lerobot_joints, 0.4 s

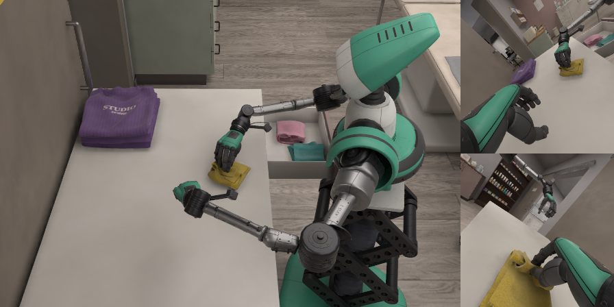R joints 35 34 -42 91 105 -50 -69, 483 -8 846, 9 54 -84, 14 83 54, 2, tips 17 39 124, 22 56 127, 9 56 127, -12 45 120, -27 49 109. L joints 60 78 -53 96 122 -58 -55, 504 313 975, 11 -19 -98, -49 84 -22, 47, tips 15 -16 124, 21 -77 125, 4 -78 125, -13 -78 122, -28 -80 109. Torso joints 254. Base. Camera 134 1310 2139, 19 -72 -67, -97 -26 1
{"right_j1.pos": 35.2, "right_j2.pos": 34.3, "right_j3.pos": -42.1, "right_j4.pos": 91.1, "right_j5.pos": 105.0, "right_j6.pos": -50.4, "right_j7.pos": -69.3, "right_grip.pos": 2, "right_thumb_x.pos": 17.0, "right_thumb_y.pos": 38.9, "right_thumb_z.pos": 123.9, "right_index_x.pos": 21.7, "right_index_y.pos": 56.5, "right_index_z.pos": 127.0, "right_middle_x.pos": 9.3, "right_middle_y.pos": 56.2, "right_middle_z.pos": 127.2, "right_ring_x.pos": -11.6, "right_ring_y.pos": 45.4, "right_ring_z.pos": 120.5, "right_little_x.pos": -27.4, "right_little_y.pos": 49.0, "right_little_z.pos": 109.2, "left_j1.pos": 59.7, "left_j2.pos": 78.2, "left_j3.pos": -52.9, "left_j4.pos": 95.8, "left_j5.pos": 121.8, "left_j6.pos": -58.4, "left_j7.pos": -55.4, "left_grip.pos": 49, "left_thumb_x.pos": 15.0, "left_thumb_y.pos": -15.8, "left_thumb_z.pos": 124.3, "left_index_x.pos": 21.3, "left_index_y.pos": -77.3, "left_index_z.pos": 125.4, "left_middle_x.pos": 4.0, "left_middle_y.pos": -77.6, "left_middle_z.pos": 125.2, "left_ring_x.pos": -12.7, "left_ring_y.pos": -77.5, "left_ring_z.pos": 121.7, "left_little_x.pos": -28.0, "left_little_y.pos": -80.2, "left_little_z.pos": 109.1, "t1.pos": 253.7, "forward.pos": 0.0, "left.pos": 0.0, "turn_left.pos": 0.0}

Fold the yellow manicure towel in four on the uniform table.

{"right_j1.pos": 34.9, "right_j2.pos": 34.8, "right_j3.pos": -41.6, "right_j4.pos": 91.3, "right_j5.pos": 105.4, "right_j6.pos": -50.7, "right_j7.pos": -69.6, "right_grip.pos": 0, "right_thumb_x.pos": 20.7, "right_thumb_y.pos": 77.8, "right_thumb_z.pos": 101.7, "right_index_x.pos": 18.9, "right_index_y.pos": 28.6, "right_index_z.pos": 113.7, "right_middle_x.pos": 5.0, "right_middle_y.pos": 40.2, "right_middle_z.pos": 118.7, "right_ring_x.pos": -11.5, "right_ring_y.pos": 42.6, "right_ring_z.pos": 118.6, "right_little_x.pos": -27.4, "right_little_y.pos": 49.0, "right_little_z.pos": 109.2, "left_j1.pos": 59.7, "left_j2.pos": 78.2, "left_j3.pos": -52.9, "left_j4.pos": 95.8, "left_j5.pos": 121.8, "left_j6.pos": -58.4, "left_j7.pos": -55.4, "left_grip.pos": 49, "left_thumb_x.pos": 14.9, "left_thumb_y.pos": -16.0, "left_thumb_z.pos": 124.3, "left_index_x.pos": 21.3, "left_index_y.pos": -78.0, "left_index_z.pos": 125.2, "left_middle_x.pos": 3.7, "left_middle_y.pos": -77.7, "left_middle_z.pos": 125.1, "left_ring_x.pos": -12.6, "left_ring_y.pos": -77.6, "left_ring_z.pos": 121.4, "left_little_x.pos": -27.7, "left_little_y.pos": -80.8, "left_little_z.pos": 109.9, "t1.pos": 253.7, "forward.pos": 0.1, "left.pos": 0.0, "turn_left.pos": 0.0}
